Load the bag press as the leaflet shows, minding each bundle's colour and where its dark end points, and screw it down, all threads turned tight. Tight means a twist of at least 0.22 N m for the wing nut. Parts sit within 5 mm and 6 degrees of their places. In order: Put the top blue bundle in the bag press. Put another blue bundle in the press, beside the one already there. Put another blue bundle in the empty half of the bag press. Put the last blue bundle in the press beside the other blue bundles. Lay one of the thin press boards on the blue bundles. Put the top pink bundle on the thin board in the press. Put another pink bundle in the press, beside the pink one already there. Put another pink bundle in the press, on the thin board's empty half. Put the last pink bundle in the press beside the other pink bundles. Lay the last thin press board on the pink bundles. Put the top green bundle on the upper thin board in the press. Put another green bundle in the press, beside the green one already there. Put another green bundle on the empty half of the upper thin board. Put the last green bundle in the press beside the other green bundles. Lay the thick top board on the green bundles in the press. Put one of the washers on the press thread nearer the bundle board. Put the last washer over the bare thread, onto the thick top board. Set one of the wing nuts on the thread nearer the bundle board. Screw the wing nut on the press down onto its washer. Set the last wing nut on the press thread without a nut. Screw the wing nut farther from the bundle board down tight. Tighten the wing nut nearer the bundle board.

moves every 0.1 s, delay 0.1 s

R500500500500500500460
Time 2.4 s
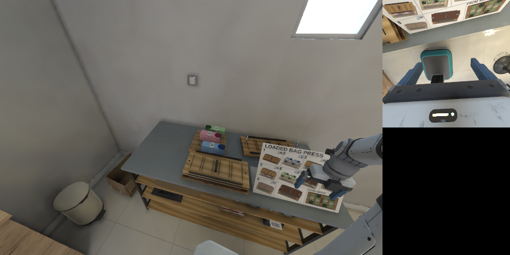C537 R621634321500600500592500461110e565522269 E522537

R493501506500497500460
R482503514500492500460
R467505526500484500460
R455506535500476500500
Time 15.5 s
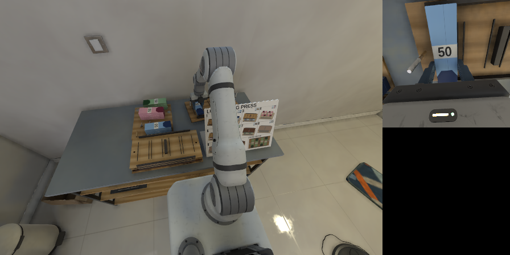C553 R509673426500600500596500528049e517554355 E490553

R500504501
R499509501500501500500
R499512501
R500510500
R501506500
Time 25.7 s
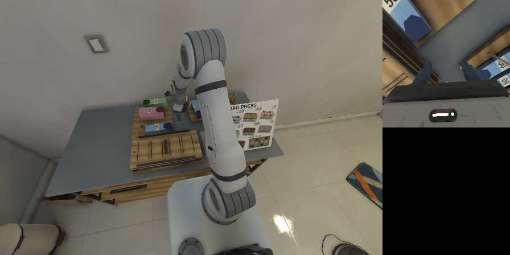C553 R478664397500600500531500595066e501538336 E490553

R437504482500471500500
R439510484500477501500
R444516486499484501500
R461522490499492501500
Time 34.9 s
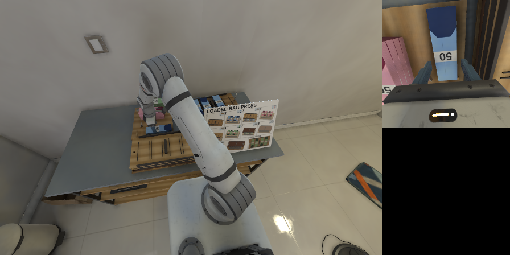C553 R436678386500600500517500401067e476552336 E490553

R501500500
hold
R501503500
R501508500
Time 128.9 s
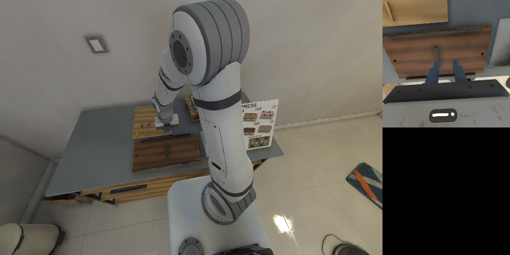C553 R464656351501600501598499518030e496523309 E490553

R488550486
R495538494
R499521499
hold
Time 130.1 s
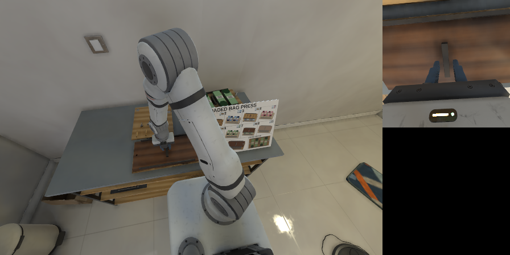C553 R459678346500600500598500518030e484534319 E490553

R500507500
R500503500
hold
hold
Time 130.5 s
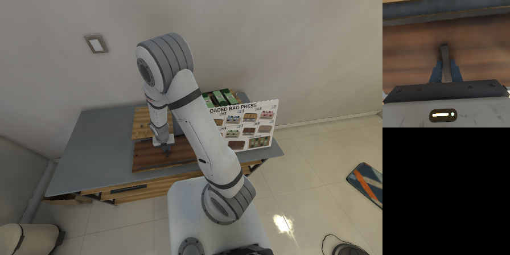C553 R459681346500600500599500517014e482536321 E490553

hold
hold
R501489499
R501476500
R499457502
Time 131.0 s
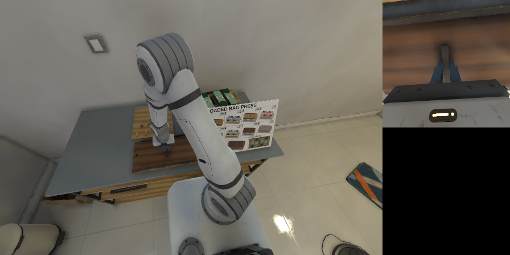C553 R460681345501600500599499517014e482535320 E490553

R498443506
R496436515
R494437526500499501500
R490446540
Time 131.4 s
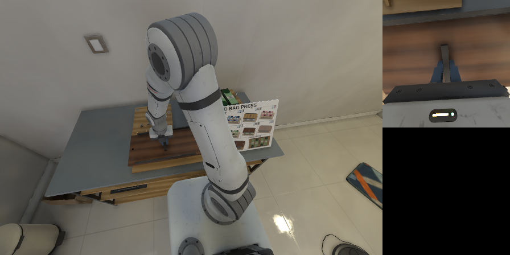C553 R459658349501600500599499517014e496523308 E490553

R488457552
R486472561
R487485566501499500500
R493494568501498500500
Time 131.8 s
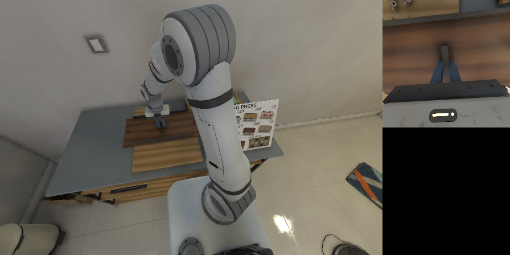C553 R455644367500600499598500518014e497524311 E490553

R502497569
R517498566501499501500
R530498561501499501500
R543498553501498501500
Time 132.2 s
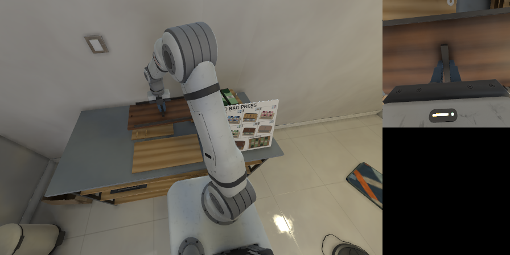C553 R457643397500600500598500521014e496535330 E490553

R550497547
R556497541500499500500
R560497536500499499500
R563498531501498499500
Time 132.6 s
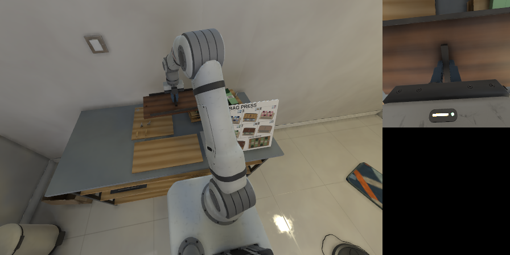C553 R477643415499600499597501523014e505540339 E490553

R564498528
R565497527501499500500
R565498526500499500500
R565499525
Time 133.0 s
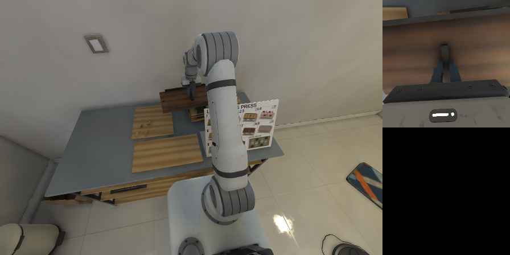C553 R503643427500600500597500526014e517543345 E490553

R564501525
R563506525501499499500
R559511523
R544517516500500500500
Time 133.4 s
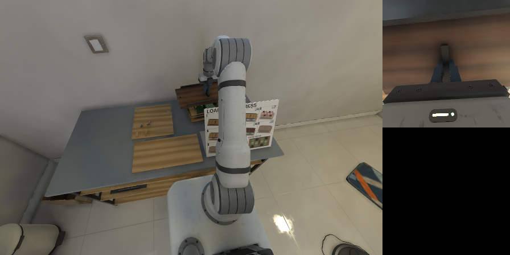C553 R528645436500600500596500527014e528550352 E490553

R527518510
R511512504
hold
hold
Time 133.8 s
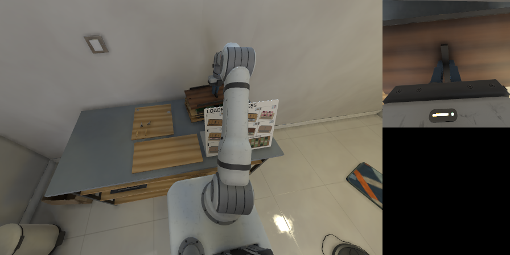C553 R539652440500600500596500527014e532555355 E490553

hold
hold
hold
hold
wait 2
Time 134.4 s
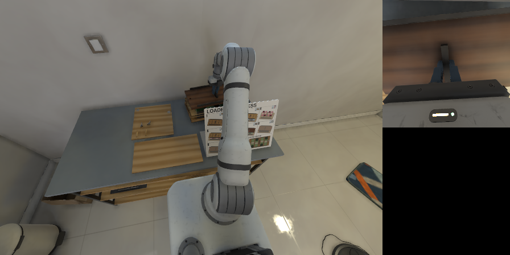C553 R538651440500600500596500527014e532555356 E490553

R500500499
R500502498
R500505498
R500504499
R500503499
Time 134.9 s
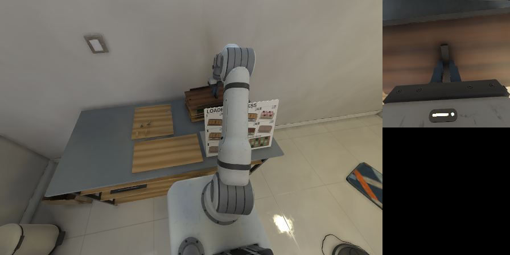C553 R538654440500600500596500527014e532556356 E490553

R500501500
hold
hold
hold
R500505499
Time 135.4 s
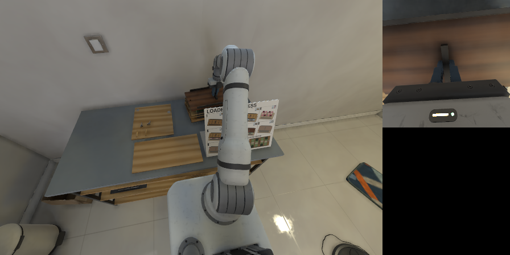C553 R538655440500600500596500527014e532556356 E490553

R500513499
R500513499
R500507500500500500512
hold
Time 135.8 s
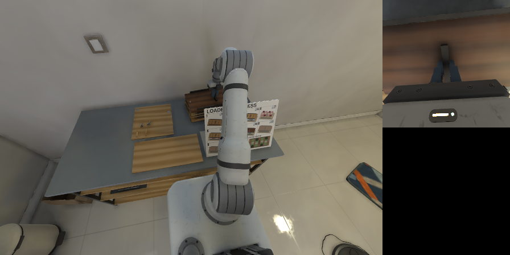C553 R539660440500600500596500527014e532558357 E490553

hold
hold
hold
R500500499
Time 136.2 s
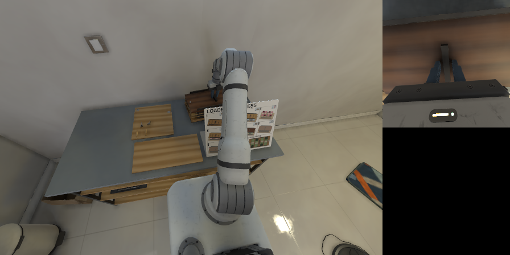C553 R538660440500600500596500527026e532558358 E490553

hold
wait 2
R500488500
R497477499
R484468498
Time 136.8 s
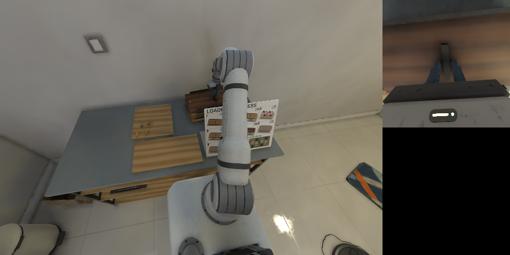C553 R538656440500600500596500527026e532556357 E490553

R467470495500499500506
R449477493500495500500
R439485491500491500500
R434493491500488500500
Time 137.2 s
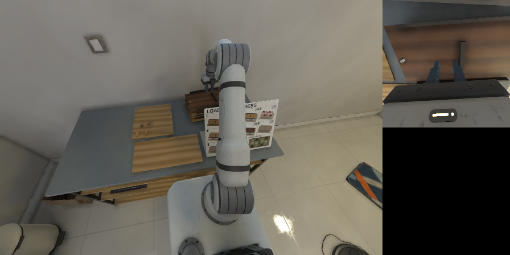C553 R521646438500600500595500533032e523550353 E490553

R433496491500486500500
R433499491500485500500
R433499490500484500500
R434502491500484500500
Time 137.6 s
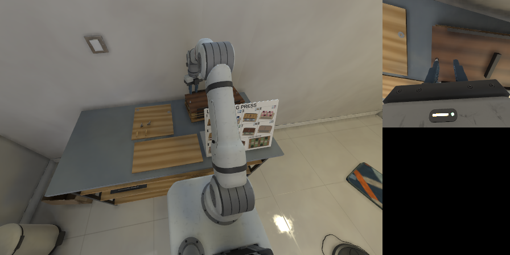C553 R494645434501600500586499551032e510550350 E490553

R434506491500484501500
R436515491500486501500
R440524492500488500500
R448537492500492500500
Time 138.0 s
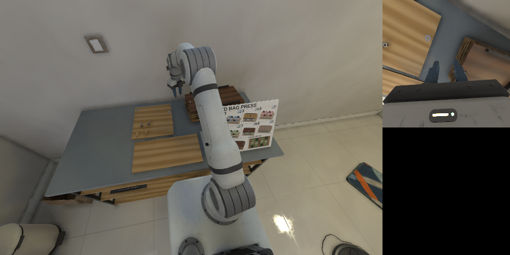C553 R468651431501600500574499567032e497555351 E490553

R457547494500495501500
R470556496
R481558498
R490550498
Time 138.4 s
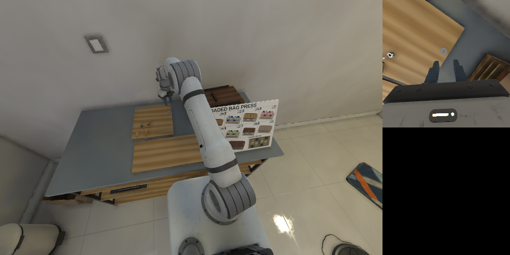C553 R455672429500600500571500570032e488568355 E490553

R496536499
R500518500
R501506500500500500500
hold
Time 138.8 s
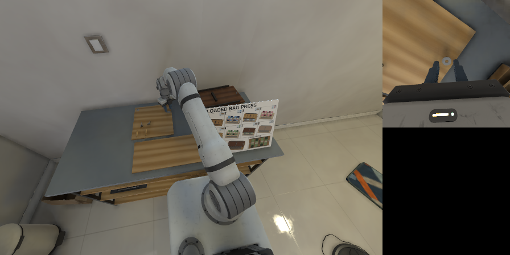C553 R454681429500600500571500570032e487574357 E490553

R500499500
hold
R500503500
R501508499
R502511498
